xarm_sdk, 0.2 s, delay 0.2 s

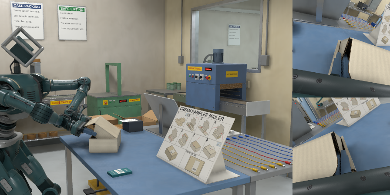R 494 -111 906, 94 -3 -33, -7 -99 -11, 2. L 492 98 908, 95 3 -32, 6 -99 10, 3. Base. Camera 841 -1835 1327, -3 99 -13, 100 3 -1
right.set_servo_cartesian([494.2, -110.6, 906.5, -161.7, -69.7, -21.2])
right.set_gripper_position(17)
left.set_servo_cartesian([492.0, 98.4, 907.8, 162.5, -70.2, 20.1])
left.set_gripper_position(20)
base.move(0.0, 0.0, 0.0)

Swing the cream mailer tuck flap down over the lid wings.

right.set_servo_cartesian([495.3, -111.5, 905.9, -164.3, -69.4, -19.4])
right.set_gripper_position(125)
left.set_servo_cartesian([491.0, 99.2, 903.2, 163.5, -68.7, 19.7])
left.set_gripper_position(136)
base.move(0.0, -0.2, 0.0)
